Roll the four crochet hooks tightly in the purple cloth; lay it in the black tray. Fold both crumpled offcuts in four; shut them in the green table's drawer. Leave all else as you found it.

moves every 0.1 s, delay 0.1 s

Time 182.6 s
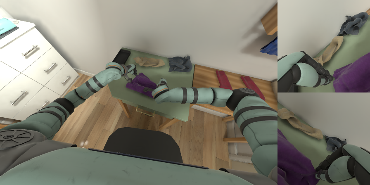C562 R532626332495596528546477586000t512534605i517542606m503541605e595577286 L492621353526596513458524412000t511459604i519462604m502458605e412596284

R496495489507495498500e502511491 L492494484506503497500t502504501m501500500
R496496489506495498500e502509492 L493496484506503497500t503500499i500499500m501502499
R496496490506495498500e501507494 L494496485505503497500t503494498i499503499m501504499
R497497493504497498500 L496497491503502498500t503498499i500501500m501502499
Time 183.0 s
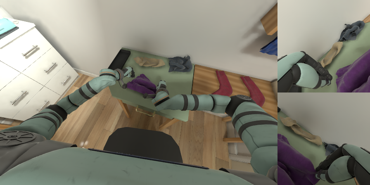C562 R530624329496593537538467586000t512534605i517542605m503542605e596582282 L488618347532593521456534417000t510462604i518459605m503457605e405598277

L499499497t502499499m500502499
Lt502500499i501499500m500501499
hold
Lt502498499i501500500m500502499
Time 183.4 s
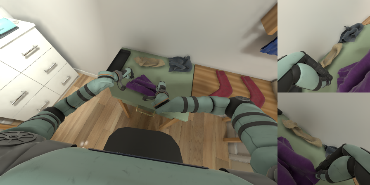C562 R529623328496592540536464586000t512534605i517542605m503542605e596584281 L488618345533592522455536418000t510463603i518460605m503457605e403598274

hold
L502499500500501501500t501499500i500500501m500501500
L507500504498503503500t501507501i501493502m499493501
L511501507496506506500t500519501i501482502m499486501
L513502508496507507500t501522500i501479501m499479500
